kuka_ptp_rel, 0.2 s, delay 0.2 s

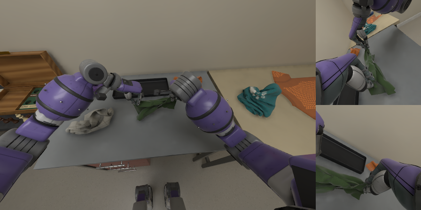R joints 47 23 -37 125 4 -103 51, 466 -106 933, 5 0 -100, 98 -17 5, 0, tips 14 39 125, 22 49 125, 4 50 125, -13 47 122. L joints 61 36 -41 108 70 -77 -25, 455 70 933, 0 0 -100, -28 96 0, 0, tips 15 -39 125, 25 -49 125, 8 -50 125, -10 -43 56. Torso joints 464. Base. Head -5 55. Camera 143 -6 1341, 57 -5 -82, -9 -100 0

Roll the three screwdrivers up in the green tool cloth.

R: PTP_REL {A1 1.03, A2 0.06, A3 0.06, A4 0.63, A5 0.03, A6 -0.75, A7 -0.72}
L: PTP_REL {A1 1.06, A2 -0.07, A3 0.44, A4 0.14, A5 0.28, A6 -0.87, A7 1.19}
